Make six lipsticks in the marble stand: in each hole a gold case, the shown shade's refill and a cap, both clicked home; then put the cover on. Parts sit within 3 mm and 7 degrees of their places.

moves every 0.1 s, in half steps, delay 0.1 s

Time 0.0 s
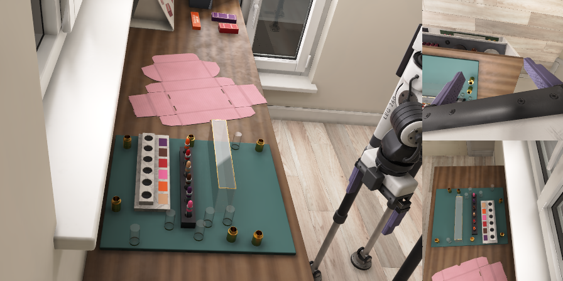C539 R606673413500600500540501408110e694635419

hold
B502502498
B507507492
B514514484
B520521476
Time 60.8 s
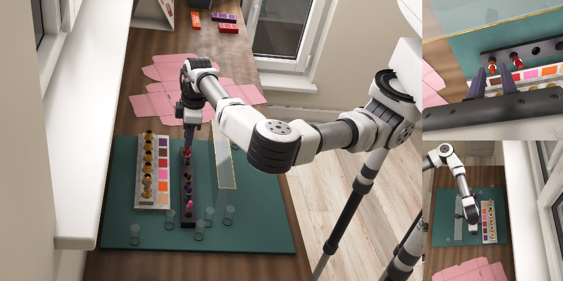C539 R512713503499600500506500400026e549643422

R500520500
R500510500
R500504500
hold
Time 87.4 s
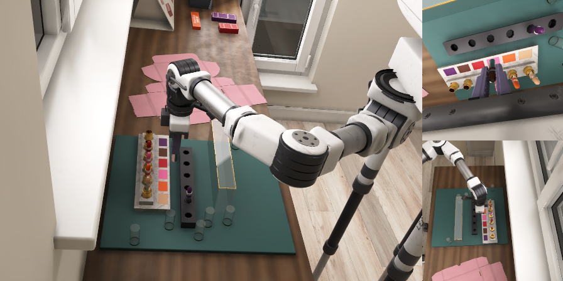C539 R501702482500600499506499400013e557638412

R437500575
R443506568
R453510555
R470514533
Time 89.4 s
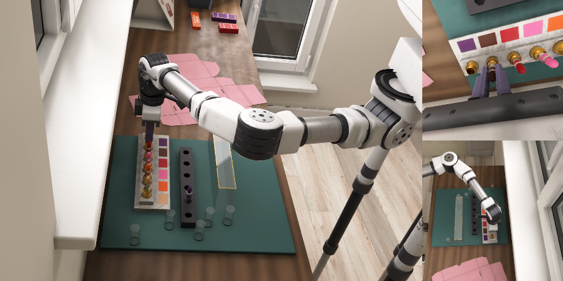C539 R484713502499600500507500400013e543645434

R500516500
R500524500
R500528500
R498528501
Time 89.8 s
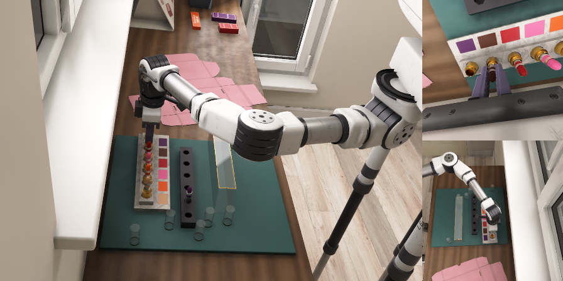C539 R484714502498600500507500400013e542646434

hold
R500524500
hold
R500522500
R500512500
R500502500501500497513
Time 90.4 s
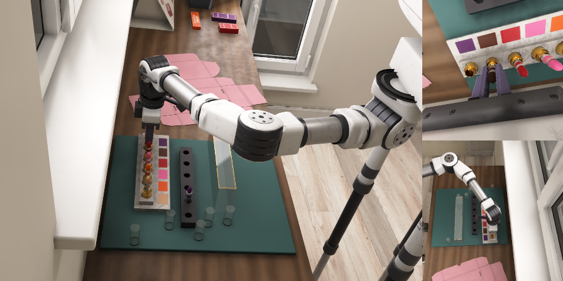C539 R484715502498600500507500400013e542646434

R500500500
hold
hold
R501498502
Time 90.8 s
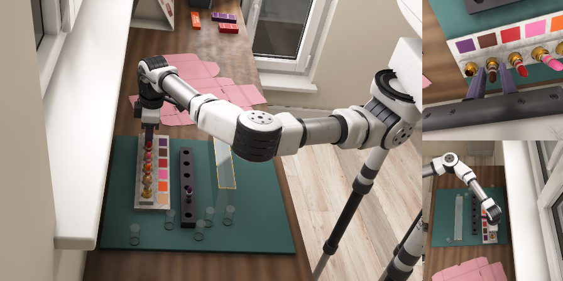C539 R484715502499600500507500400026e542646434

R500488500
R500472500
R502446499
R503426497
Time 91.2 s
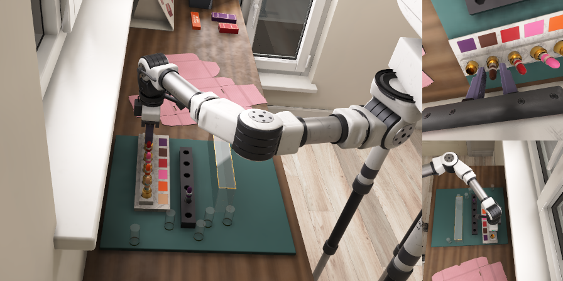C539 R484713502499600500507500400026e543645434

R511424485
R521436468
R534460445
R546482426
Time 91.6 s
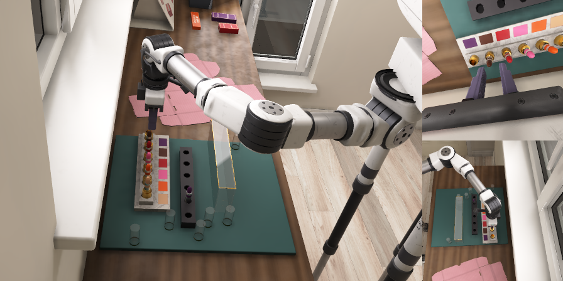C539 R486697499499600500507500400026e545637430

R554496416
R557502412
R559506410500502500500
R557510410e568510423
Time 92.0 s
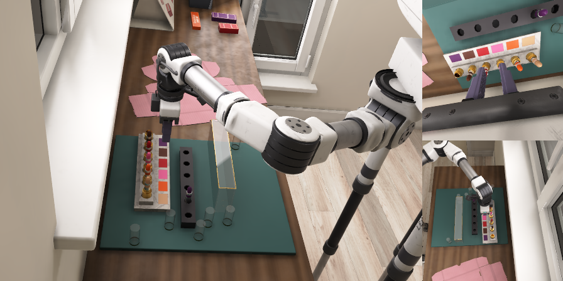C539 R497695482499600500507500400026e556635413

R557516410
R554524416
R543530431
R532534451
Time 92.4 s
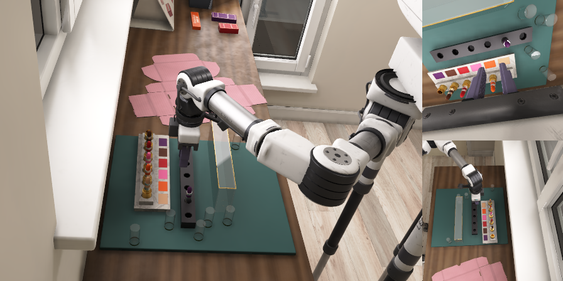C539 R510698463498600501506501400026e572637397

R517534474499500498500
R506530489
R501518497
hold
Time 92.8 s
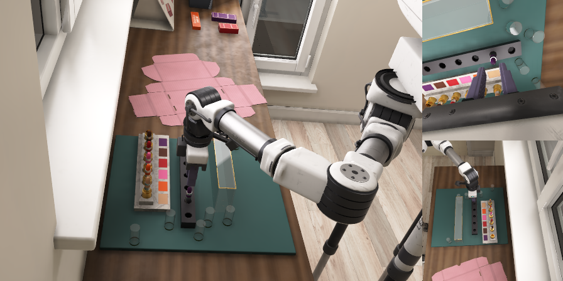C539 R514705456499600500506501400026e578640392

hold
hold
R500514500
R501528497
R502540499
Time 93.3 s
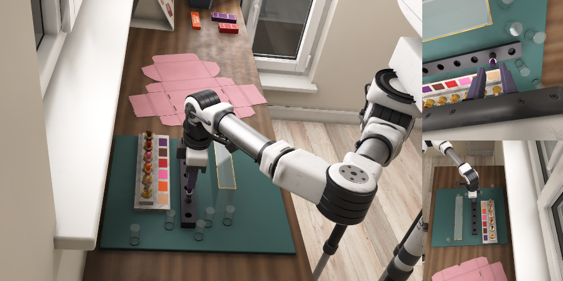C539 R514707456499600500506500400026e578641392

R500546500
R500540500
R500532500
R500520500
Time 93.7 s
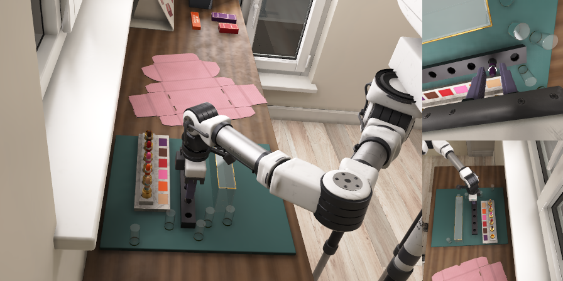C539 R514715455499600500506500400026e578645392

R500510500
hold
hold
R500500500500500500474
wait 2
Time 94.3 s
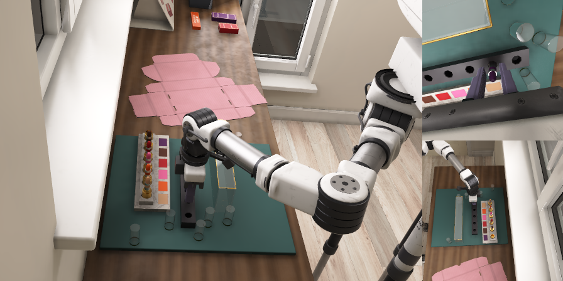C539 R514718455499600500506500400026e578647392

hold
hold
hold
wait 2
R500488500
